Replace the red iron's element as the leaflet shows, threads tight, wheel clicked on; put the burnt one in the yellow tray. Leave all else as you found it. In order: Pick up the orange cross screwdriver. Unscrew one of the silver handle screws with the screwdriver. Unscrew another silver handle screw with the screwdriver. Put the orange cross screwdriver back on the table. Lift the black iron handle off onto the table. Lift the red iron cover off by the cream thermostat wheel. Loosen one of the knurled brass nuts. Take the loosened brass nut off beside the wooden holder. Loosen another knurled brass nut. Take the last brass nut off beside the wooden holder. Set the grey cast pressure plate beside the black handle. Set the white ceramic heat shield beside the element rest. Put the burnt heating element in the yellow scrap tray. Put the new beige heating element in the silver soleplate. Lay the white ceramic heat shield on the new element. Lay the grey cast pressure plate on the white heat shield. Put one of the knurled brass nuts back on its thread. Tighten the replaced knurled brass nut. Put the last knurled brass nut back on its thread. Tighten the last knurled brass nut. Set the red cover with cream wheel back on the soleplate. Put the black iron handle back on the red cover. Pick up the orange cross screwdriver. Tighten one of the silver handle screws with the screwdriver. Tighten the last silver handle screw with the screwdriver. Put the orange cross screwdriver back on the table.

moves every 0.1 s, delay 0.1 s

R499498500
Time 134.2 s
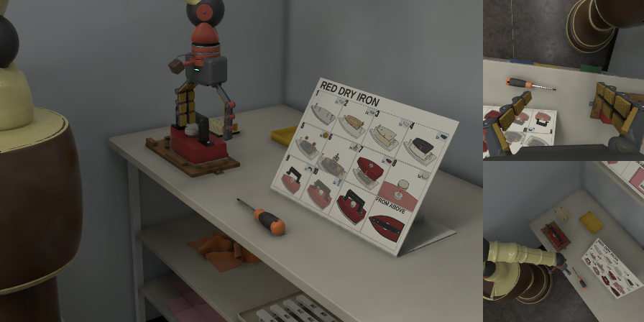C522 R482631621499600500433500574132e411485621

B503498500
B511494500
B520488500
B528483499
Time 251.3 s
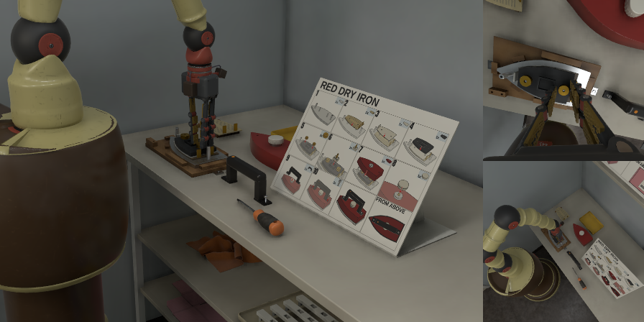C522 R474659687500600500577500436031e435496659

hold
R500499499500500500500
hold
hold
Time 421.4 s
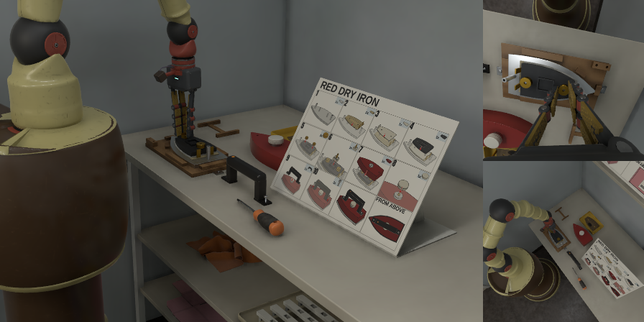C522 R463659705501600499436501577022e428497669

R500498500502555500500
R500498500502555500500
R500498500501555500500
R501498500501555500500
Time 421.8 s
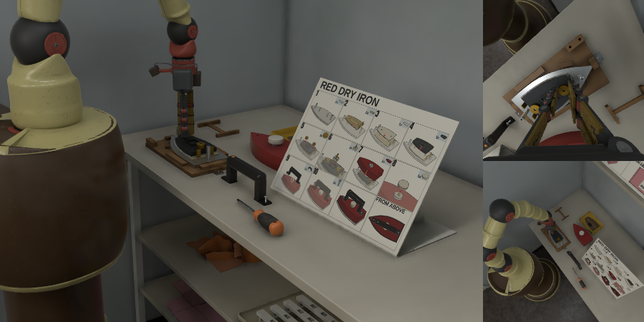C522 R463659705500600499513501599022e428497669

R501498500501554500500
R501498500501554500500
R501498500501555499500
R501498500501555499500
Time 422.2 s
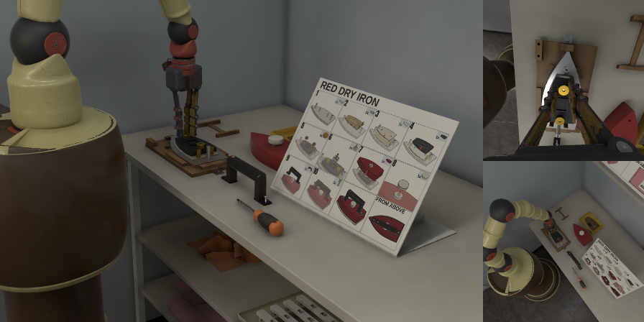C522 R463659705500600499582501558022e429497669

R501498499501555499510
R501498499501555499508
R501498499501547499500
R501498499501509499500
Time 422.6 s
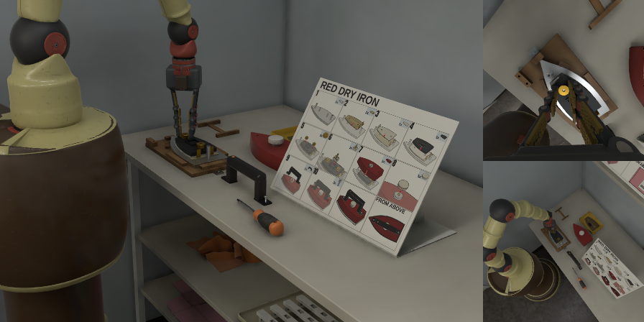C522 R463659705500600499598500479022e429497668

R501498499500468499500
R500499498500449500500
R499499499500445500500
R499498499500445500500
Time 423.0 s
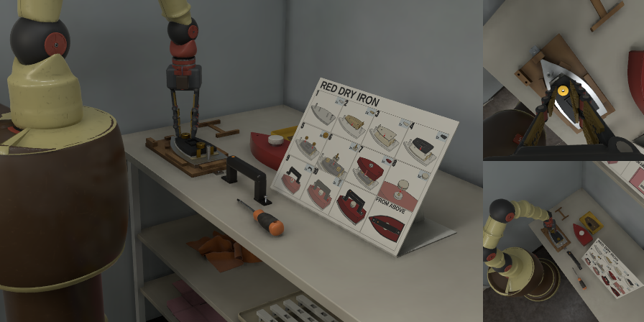C522 R463659706500600500600500504030e429497668

R500498498500445500500
R500499498500445500500
R500499498500445499500
R500498499500446499500
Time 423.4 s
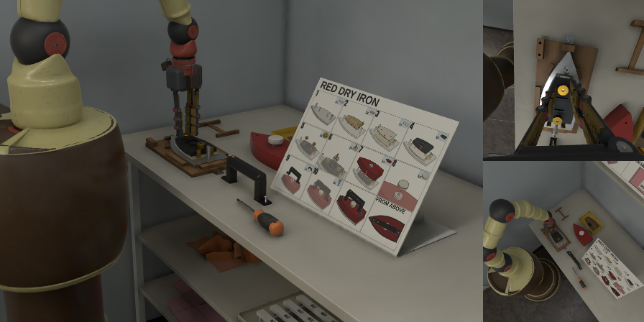C522 R463659705500600500564500577030e429497668

R500498499499446500500
R500499499499445500500
R500499499500445500500
R500498498500446500500
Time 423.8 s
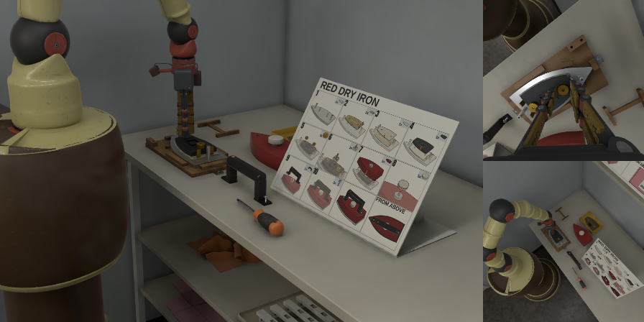C522 R463659706500600500487500599030e428497668

R500498498500446500500
R500499499500445500500
R500499499500445500500
R500499499500445500500
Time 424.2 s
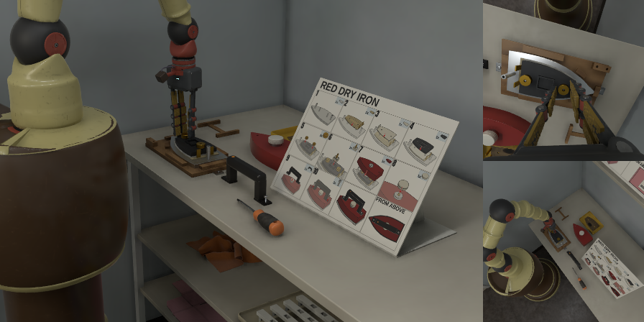C522 R463659706500600500418500557030e429497668

R500498499500446499500
R500498498500446499500
R499498498500445500500
R499499499499445500500
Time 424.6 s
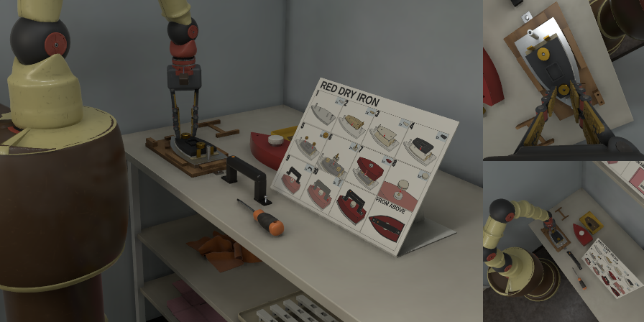C522 R463659706500600500402500479030e428497668

R500499499500446499500
R500499499500446500500
R500498499500445500500
R500498499500445500500
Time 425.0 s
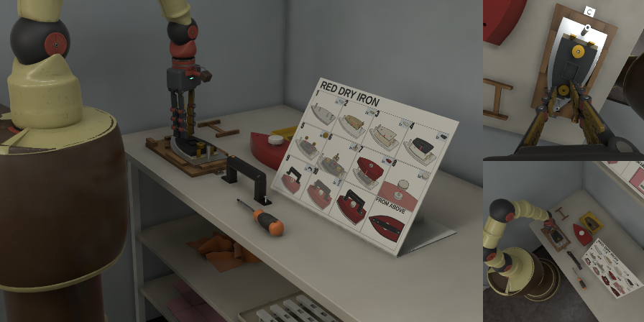C522 R463659706500600500449500414030e429497668

R500498498500445499485
R500499498500446499500
R500499499500450500500
R500499499500468500500
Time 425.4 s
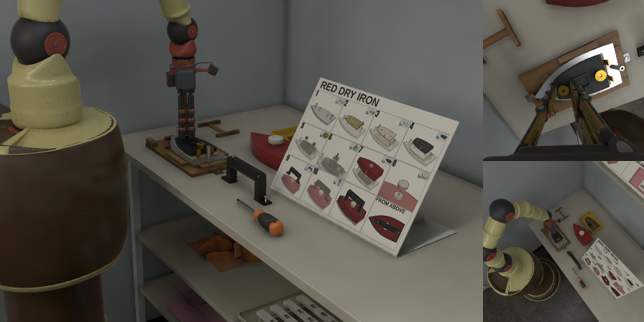C522 R463659705501600500529500404030e428497668

R500498499
R499498499500498500500
R500498499
hold
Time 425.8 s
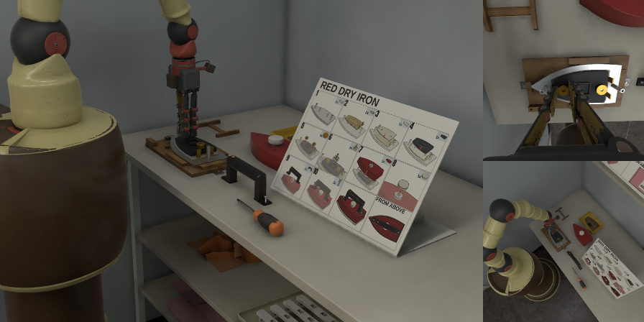C522 R463659706500600500555500417024e428497668

R500498499
R500498499500501500490
hold
hold
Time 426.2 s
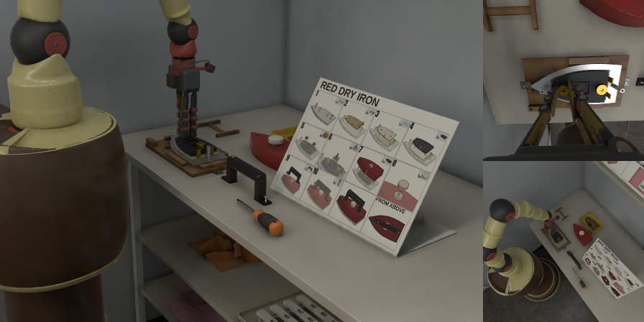C522 R463659705500600500555500417022e429497669

hold
hold
R500498499501523500500
R500498499501546500500
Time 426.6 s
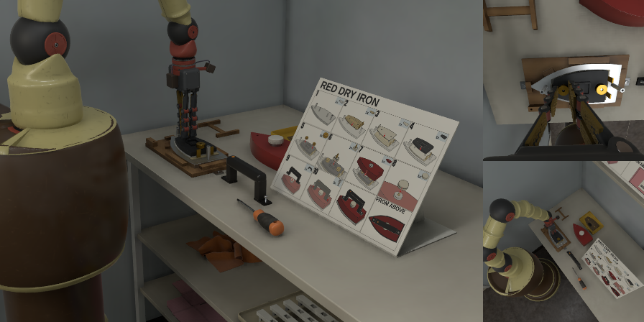C522 R463659705500600500555500416022e429497669

R500498499501554500500
R500498499501554500500
R500498499501554500500
R500498499501555500500
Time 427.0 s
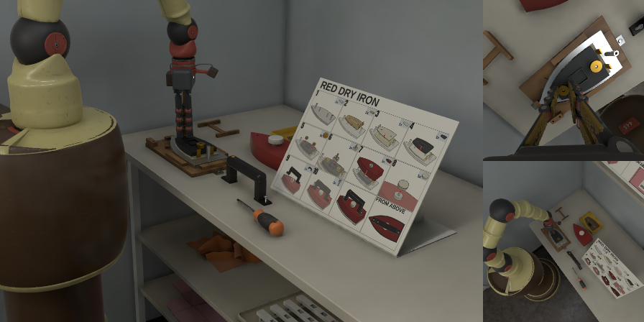C522 R463659705501600500483500401022e428497668

R500498500501555500500
R500498500501555500500
R500498500501555500500
R500498500501555500500
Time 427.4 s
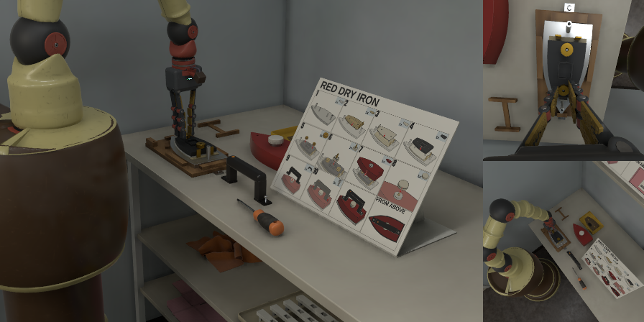C522 R463659705500600499416500446022e428497669

R500498500501554500500
R500498500502554500500
R500498500502555500500
R501498500501555500500
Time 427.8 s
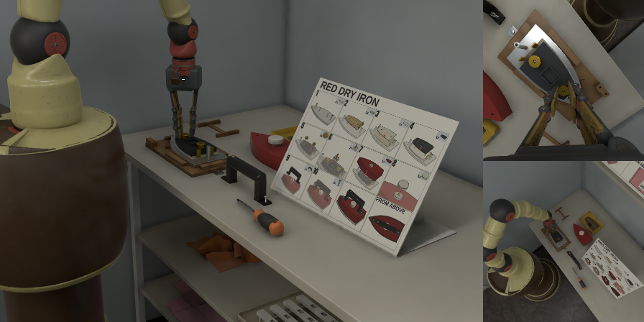C522 R463659705500600499403500525022e429497668

R501498500501555500500
R501498500501555500500
R501498500501555500500
R501498500501555500500
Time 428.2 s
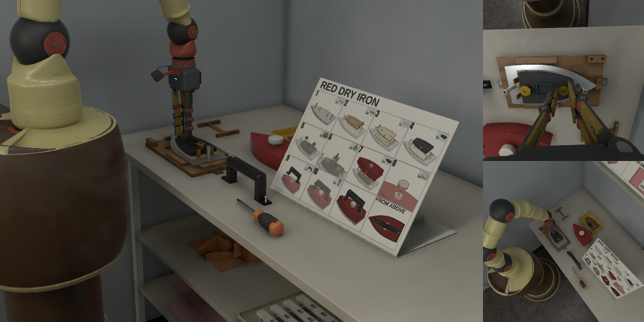C522 R463659705500600499453500588022e429497669

R501498500501554500500
R501498499501554500500
R501498499501555499500
R501498499501555499500
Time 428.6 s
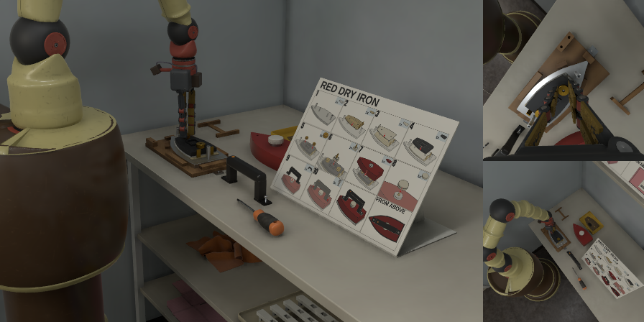C522 R463659705500600499533501595022e429498669

R501498499501555500500
R501498499501555500500
R501498499501555499500
R501498499501555499510
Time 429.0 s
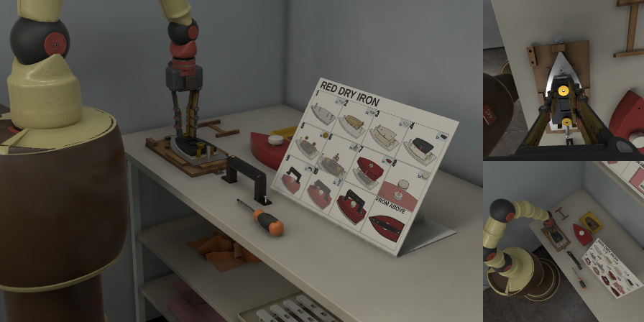C522 R463659706499600500592501539022e429498669

R500498499501555500508
R500498499500547500500
R500498499500508499500
R500498499500468499500
